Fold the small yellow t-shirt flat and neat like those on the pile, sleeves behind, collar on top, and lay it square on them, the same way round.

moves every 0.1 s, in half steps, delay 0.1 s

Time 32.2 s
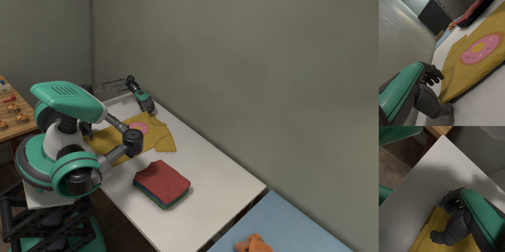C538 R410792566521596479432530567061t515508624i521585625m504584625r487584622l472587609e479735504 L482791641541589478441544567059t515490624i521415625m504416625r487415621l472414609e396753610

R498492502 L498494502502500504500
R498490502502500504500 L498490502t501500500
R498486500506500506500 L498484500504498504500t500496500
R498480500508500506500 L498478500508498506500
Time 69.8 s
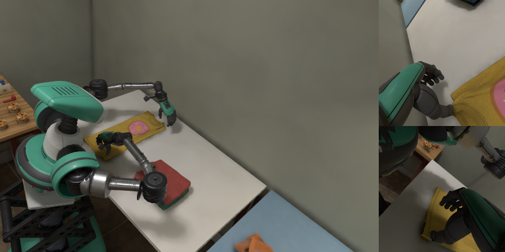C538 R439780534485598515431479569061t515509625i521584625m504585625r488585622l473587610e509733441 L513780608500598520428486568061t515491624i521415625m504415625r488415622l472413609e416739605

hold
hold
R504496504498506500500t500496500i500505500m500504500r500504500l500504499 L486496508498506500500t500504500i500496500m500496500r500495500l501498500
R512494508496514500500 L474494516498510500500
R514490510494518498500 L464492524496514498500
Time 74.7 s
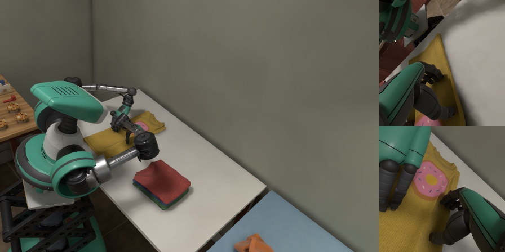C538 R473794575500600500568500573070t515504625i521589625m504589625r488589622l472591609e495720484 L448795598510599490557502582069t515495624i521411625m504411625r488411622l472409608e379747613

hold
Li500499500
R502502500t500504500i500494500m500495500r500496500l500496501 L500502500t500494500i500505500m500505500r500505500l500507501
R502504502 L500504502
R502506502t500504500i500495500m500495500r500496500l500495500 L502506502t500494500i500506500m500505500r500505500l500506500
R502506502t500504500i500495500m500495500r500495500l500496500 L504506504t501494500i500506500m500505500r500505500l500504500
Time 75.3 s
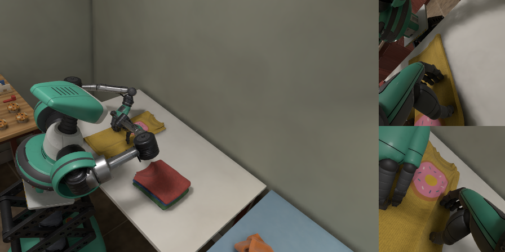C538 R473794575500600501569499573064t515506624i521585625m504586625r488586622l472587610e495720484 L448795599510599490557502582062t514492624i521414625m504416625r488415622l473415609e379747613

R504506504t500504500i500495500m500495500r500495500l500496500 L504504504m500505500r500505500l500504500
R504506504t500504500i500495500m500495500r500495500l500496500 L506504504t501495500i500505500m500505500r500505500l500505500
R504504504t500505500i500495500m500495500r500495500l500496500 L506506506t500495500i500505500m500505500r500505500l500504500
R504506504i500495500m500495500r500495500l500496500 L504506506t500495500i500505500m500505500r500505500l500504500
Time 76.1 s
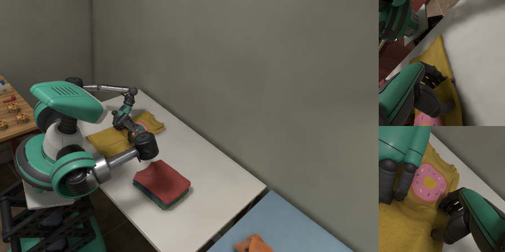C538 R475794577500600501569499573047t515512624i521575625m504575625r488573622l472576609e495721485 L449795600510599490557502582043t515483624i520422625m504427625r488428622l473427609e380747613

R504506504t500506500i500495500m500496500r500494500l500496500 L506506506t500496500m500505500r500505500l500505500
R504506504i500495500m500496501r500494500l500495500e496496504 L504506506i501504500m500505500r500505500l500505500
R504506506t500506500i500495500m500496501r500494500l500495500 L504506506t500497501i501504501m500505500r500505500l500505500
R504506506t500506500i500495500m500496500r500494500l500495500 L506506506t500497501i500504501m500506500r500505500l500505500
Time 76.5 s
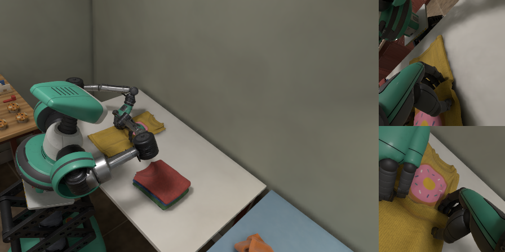C538 R476794577500600501569499573038t515517624i521569625m504570625r488566622l472570609e495721485 L450795601510599490557502582034t515479624i521427625m504433626r488434622l473433609e381747613

R504506504t500506500i500495500m500495500r500494500l500495500 L506506506t500496500i500505500m500506499r500505500l500505500
R504506504t500506500i500495500m500495500r500494500l500494500 L506506506t500495500i500507500m500506500r500505500l500505500
R504506504t500506500i500495500m500495500r500494499l500494500 L506506506t499495500i500506500m500506500r500505500l500505500
R504506504t500507500i500494500m500495500r500494499l500494500 L506506506t499496500i500506500m500505500r500505500l500505500
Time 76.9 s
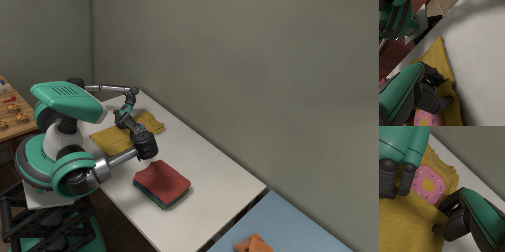C538 R476794578500600501569500573026t515522625i521564626m504564625r488558622l472563609e494720486 L451795602510599490557502582022t516474624i521433626m504439626r488440622l473440609e382747613

R504506504t500507500i500494500m500495500r500494500l500494500 L506506506t500495500i500507500m500506500r500505500l500505500
R504506506t500507500i500494500m500495500l500494500 L506508506t500495500i500507500m500506500r500506500l500505500
R504506506t500508499i500493499m500495500r500495500l500494500 L506508508t500495500i500507499m500507499r500506500l500505500
R504508506t500509499i500493499m500495500r500494500l501494500 L506508508t500494500i500508499m500507499r500506499l500506500
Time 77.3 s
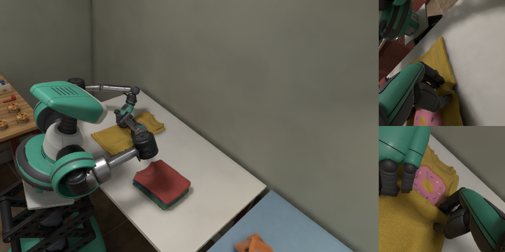C538 R477794579500600501569500573016t515527625i521558626m504558625r488552622l472556610e494721486 L452794603510599490557502582012t515469625i521439626m504445626r488447622l473446609e384748613

R504508506t500503499i500493499m500495500l501494500 L506508508t500493499i500507499m500507499r500506499
R504506504i500494500m500495500 Lt501496499i500502499m501504499r500503500l500502500
R504506504i500494499m500495500 L504508506t502480493i500510496m501507496r500502500
Ri500494499m500494500 Lt505465485i499518492m501511494
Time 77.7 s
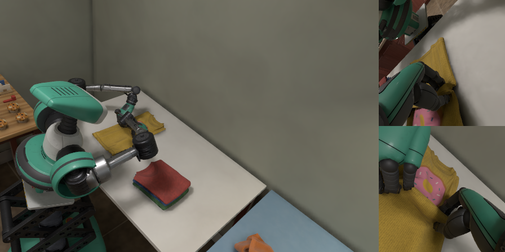C538 R478794580500600501568500573010t515527625i521552626m504553626r488547622l473549610e494721486 L453794604510599490558502582008t514469625i521442626m504449627r487451622l472451610e385748613

Rt500506499i499498499m500499499 Lt507456477i499524489m501514492
Rt502523494i498491496m500495497
Rt504538486i498484493m501492495
Rt506547478i498479489m501488494 Li500521490m498515492
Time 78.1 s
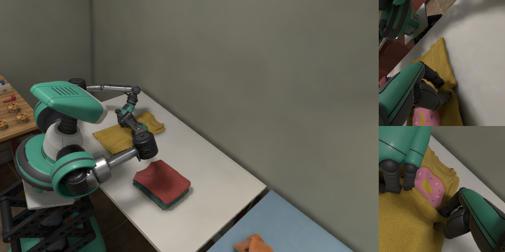C538 R478794580500600501568500573006t515528625i520547625m504550625r488547622l473549610e494721486 L453795604511599490558502582004t515466625i519446625m508448627r487451622l472451610e385748613

Rt506546477
Ri498477488
Rt506545477i497476487m502487494 Lt506458477i499522490m501516492
hold
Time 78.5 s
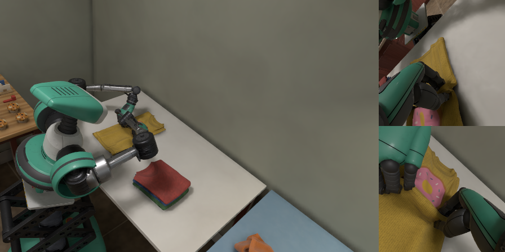C538 R478794580500600501568500573004t515531625i521549625m503549625r488547622l473549610e494721486 L453795604511599490558502582004t515465624i521445625m503448627r487451622l472451610e385748613

Rt506546477m502487493 Lt506457477i499522489
Li499522489
R502502502 L500502504
R504494504m501486492 L502494504502500500500i499523489m500516491
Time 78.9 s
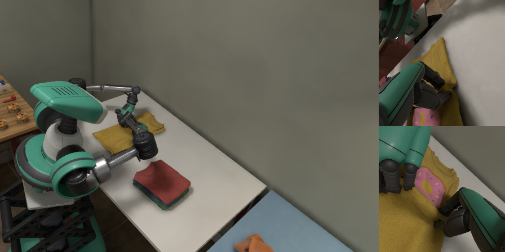C538 R478794580500600501568500573003t515531625i522550625m505549626r488547622l473549610e494721486 L453794604511599490558502582004t516465625i521445625m505448627r487451622l472451610e385748613

R506484506 L502484506
R506476506 L504474508504500498500e502482502
R508472506t506546476 L506470508506500496500m502517491e502482502
R510470508 L508468508506500494500
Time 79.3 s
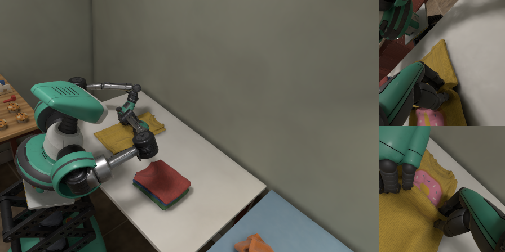C538 R479790582500600500568500573003t515531625i522550626m503549626r488547622l473549610e494720486 L454791605512599493558499582003t515465625i520445626m503448627r487452622l472451610e385746613

R512468512500500498500 L510468510506500494500
R512468514502500498500 L512468514506500494500t506456476
R512468516 L512468516506500494500
R516470516e492486504 L514468516506500496500
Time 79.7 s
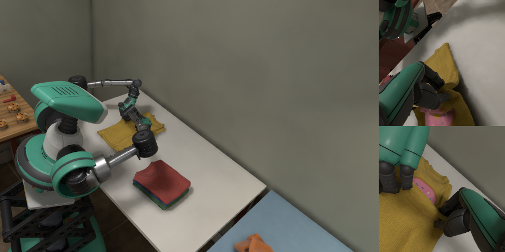C538 R482784584501600501568499573003t515531625i522550626m503549626r488547622l473549610e493718486 L457784608516599497558493581003t515465625i520445625m504448627r487452622l472451610e386744613

R516472516500500498500e494494504 L514470516506500496500
R516472518502500498500e500512506 L516474516506500494500
R516476518e504524506 L516476518506500494500
R516480516e504528506 L516478518506500496500
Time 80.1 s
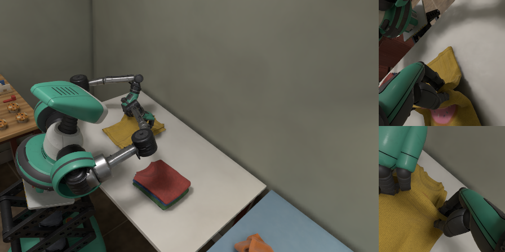C538 R486777588502600502569498573003t515531625i522550626m503549626r488547622l473549610e492718487 L460778612520598500558488581003t515465625i520445625m504449627r487452622l472451610e388742613

R516482516e500524510 L514482516506500496500
R514484514502500498500e500518506 L512486514506500496500
R508490510e500512504 L508490510e506488500
L504494504
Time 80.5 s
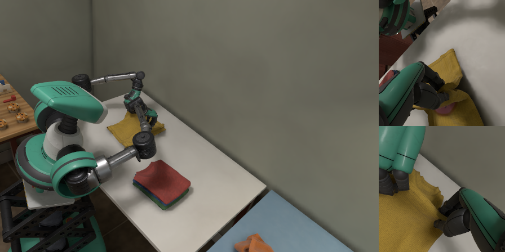C538 R489774591502600502568497573003t515531625i522550626m503549626r488547622l473549610e493723488 L463774615523597504557483580003t515465625i520446625m504449627r487452622l472451610e391740613

hold
hold
hold
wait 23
R506492506 L504492506502498496500
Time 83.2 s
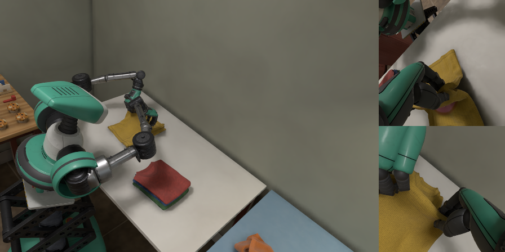C538 R489774591502600503568496573003t515531625i522550626m503549626r488547622l473549610e493724489 L464774615523597504557483580003t515466625i520446625m504449627r487452622l472451610e392739613

R510482512e496510506 L508484512504498494500
R514474516502500498500e496516508 L512478514506500494500
R516474516 L514476514508500494500
R516470518502500498500 L514472516510500492500e508476500
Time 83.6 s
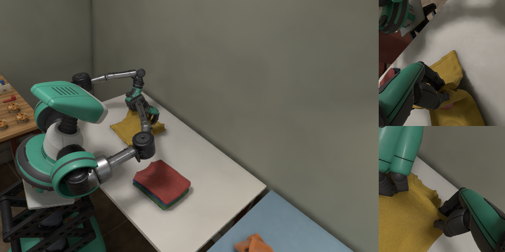C538 R491770594503600503568496573003t515531625i522550626m503549626r488547622l473549610e492725490 L465771618526596507556480580003t515466625i520446625m504449627r487452622l472451610e393738613

R516464520504500498500 L514468518510500492500e504474498
R516460518504500496500 L514464518510500490500
R514460516 L512462514510500490500
R512458514502500498500e484478510 L512460512512500490500
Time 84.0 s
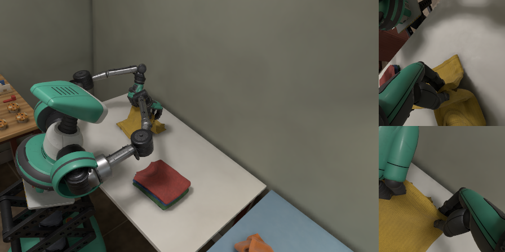C538 R494764597504600505568494573003t515532625i522550626m503549626r488547622l473549610e490723493 L468766621530595512555472579003t515466625i520446625m504449627r487452622l472451610e394733612

R510454512504500498500e486472506 L510458512512500492500
R510452510504500496500 L508454510510500492500
R510452508 L508452508508500494500e506472496
R508452508504500498500 L508450508506500494500e504464494
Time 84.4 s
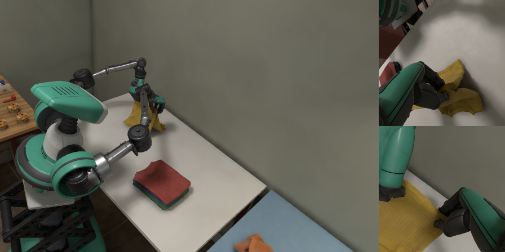C538 R497754600507600507568491573003t515532625i522550626m503549626r488547622l473549610e486719494 L471756624538591520553462576003t515466625i520446625m504449627r487452622l472451610e395730612

R506452506 L506450508506500494500e506468494
R506454504502500498500 L506452506506500494500e506472494
R504454504502500498500 L504452504508500494500e502470494
R502458504502500498500 L504456502506500494500e502474496
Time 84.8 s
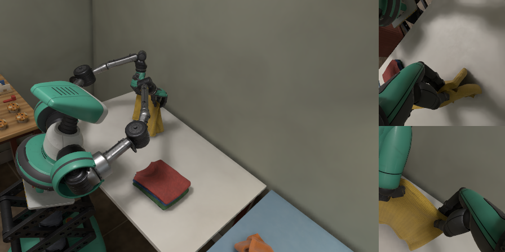C538 R499744602508599508568489573003t515532625i522550626m503549626r488547622l473549610e483715496 L473745626541588523551456574003t515466625i520446625m504449627r487452622l472451610e396723610

R502460502502502498500 L502458502506498496500e506480494
R500466502502500498500 L500464500504498496500e506486496
R500470500502500498500 L500468500504500496500e504482496
R502484498 L500480500e498488496
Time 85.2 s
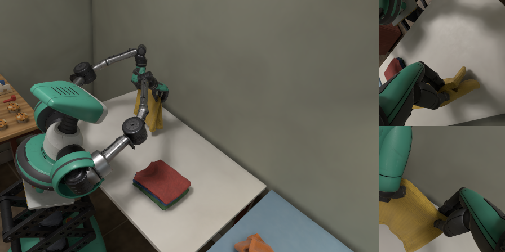C538 R500736603509599510568487572003t515532625i522551626m503549626r488547622l473549610e480712497 L474736627544586527549452573003t515466625i520446625m504449627r487452622l472451610e397719609

R500494498
R500498500
hold
hold
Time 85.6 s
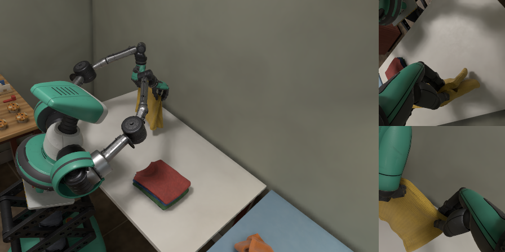C538 R500734603510599510568486572003t515532625i522551626m503549626r488547622l473549610e480711497 L474734627545585528549451572003t515466625i520446625m504449627r487452622l472451610e397717609

hold
hold
hold
L498498498
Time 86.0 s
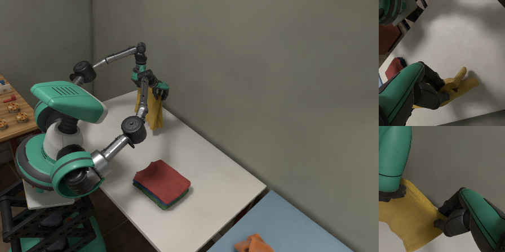C538 R500734603510599510568486572003t515532625i522551626m503549626r488547622l473549610e480711497 L474734627545585528549451572003t515466625i520446625m504449627r487452622l472451610e397717609

hold
hold
L500498500
hold
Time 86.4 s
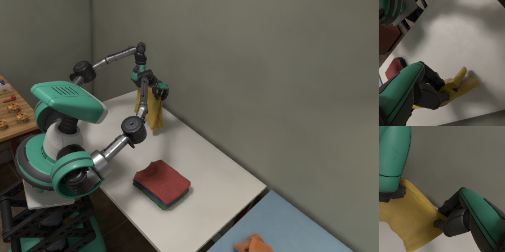C538 R500734603510599510568486572003t515532625i522551626m503549626r488547622l473549610e480711497 L474734627545585528549451572003t515466625i520446625m504449627r487452622l472451610e397717609

hold
hold
hold
hold
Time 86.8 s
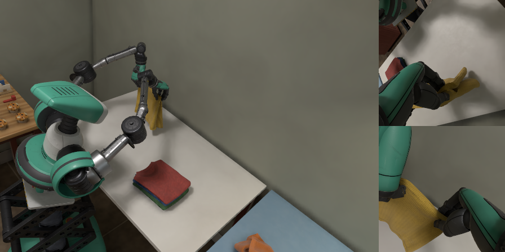C538 R500734603510599510568486572003t515532625i522551626m503549626r488547622l473549610e480711497 L474734627545585528549451572003t515466625i520446625m504449627r487452622l472451610e397717609

hold
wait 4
R500498494500496500500 L496498490500496500500
R500496490500492500500 L494496482498492500500e486492500
R500494488500490500500 L492494476496488502500e486492500
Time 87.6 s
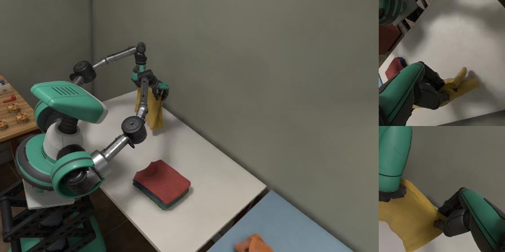C538 R500734603510599510567486573003t515532625i522551626m503549626r488547622l473549610e480711497 L474734626545585528548451573003t515466625i520446625m504449627r487452622l472451610e397717609

R500494486500488500500 L490494472496488502500e484492500
R500494486500486500500e520492474 L490494470496486502500
R500498484500486502500e520490476 L490496470496484502500
R500494484500484500500e520492476 L492494468496484502500
